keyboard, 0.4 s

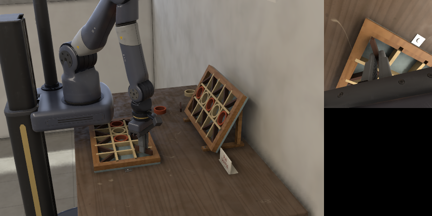R -82 711 1248, 0 100 0, -53 0 -85, 7. Base. Camera 755, -1 41 91, 100 2 0

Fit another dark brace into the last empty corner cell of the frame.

> f2 w1 x7
